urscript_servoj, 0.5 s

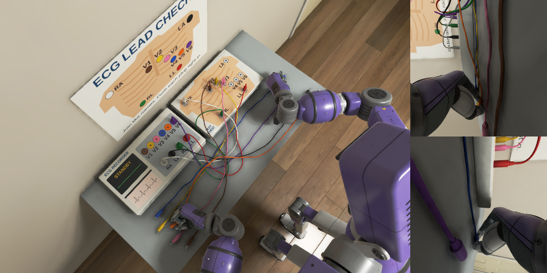R joints 70 51 -59 108 -7 -96 31, 539 -378 11, 0 -82 -57, 100 -6 8, 0, tips 13 36 124, 16 58 126, 7 44 66, -10 41 58. L joints 76 63 -79 129 -9 -93 38, 482 323 10, 26 78 -57, -96 27 -8, 1, tips 13 -35 124, 16 -58 125, 6 -45 66, -10 -41 59. Torso joints 365. Base. Camera 401 243 1054, 20 -21 -96, -75 -66 -1
servoj([1.2269, 0.8946, -1.0285, 1.8835, -0.1199, -1.6793, 0.5475]) # right
rq_move(255) # right
set_thumb([0.013, 0.036, 0.124]) # right
set_index([0.016, 0.058, 0.126]) # right
set_middle([0.007, 0.044, 0.066]) # right
set_ring([-0.010, 0.041, 0.058]) # right
servoj([1.3273, 1.0944, -1.3794, 2.2446, -0.1621, -1.6158, 0.6686]) # left
rq_move(252) # left
set_thumb([0.013, -0.035, 0.124]) # left
set_index([0.016, -0.058, 0.125]) # left
set_middle([0.006, -0.045, 0.066]) # left
set_ring([-0.010, -0.041, 0.059]) # left
set_torso([0.365])
set_base([0.000, 0.000, 0.0000])

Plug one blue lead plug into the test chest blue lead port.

servoj([1.2364, 0.9016, -1.0172, 1.9041, -0.1069, -1.6951, 0.5307]) # right
set_thumb([0.016, 0.044, 0.122]) # right
set_index([0.017, 0.050, 0.123]) # right
set_middle([0.007, 0.045, 0.063]) # right
set_ring([-0.010, 0.042, 0.056]) # right
servoj([1.3391, 1.1046, -1.3641, 2.2652, -0.1401, -1.6247, 0.6520]) # left
rq_move(255) # left
set_thumb([0.016, -0.042, 0.122]) # left
set_index([0.017, -0.052, 0.123]) # left
set_middle([0.006, -0.045, 0.063]) # left
set_ring([-0.010, -0.043, 0.056]) # left
set_base([0.000, 0.000, 0.0003])
